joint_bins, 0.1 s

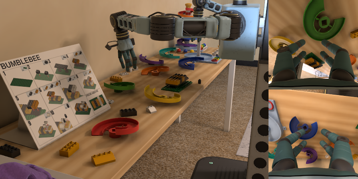R joints 128 105 -109 132 -85 109 119, 308 -394 189, 2 1 -100, 0 100 1, 40, tips 18 -28 131, 19 28 131, -19 27 131, -19 -27 131. L joints 91 40 -89 80 -78 93 -8, 517 190 135, -15 -13 -98, 67 -75 -1, 41, tips 18 29 132, 19 -28 131, -19 -28 131, -19 28 131. Torso joints 571. Base. Camera -42 1599 492, 34 -89 -30, -94 -35 0

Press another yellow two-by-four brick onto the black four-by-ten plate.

128 129 128 128 128 128 128 90 128 128 128 128 128 128 128 128 128 128 128 128 128 128 128 129 128 128 128 93 128 128 128 128 128 128 128 128 128 128 128 128 128 128 133 117
